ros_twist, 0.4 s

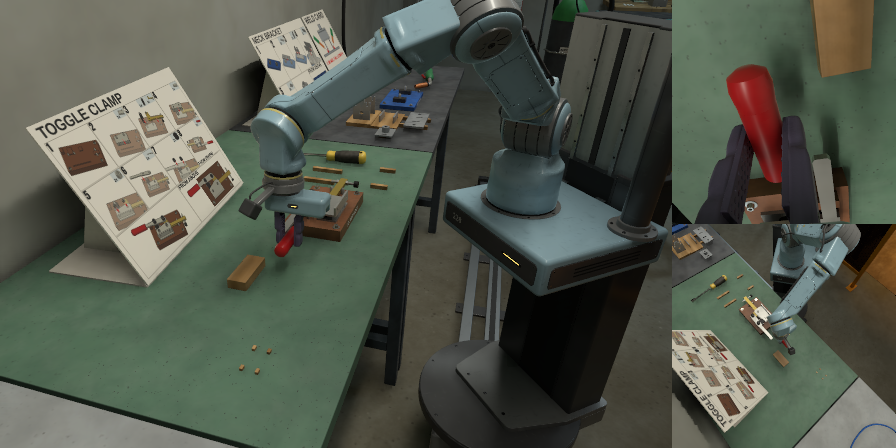R 606 22 907, 6 6 -100, 78 -63 1, 21. Base. Camera 823 767 1363, -34 -80 -49, -92 39 1

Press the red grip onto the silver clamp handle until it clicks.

twist: {linear: {x: 0.037, y: -0.034, z: -0.023}, angular: {x: 0.02, y: 0.02, z: 0.00}}
gripper: {position: 0.000}
cmd_vel: {linear: {x: 0.000, y: 0.000}, angular: {z: 0.000}}
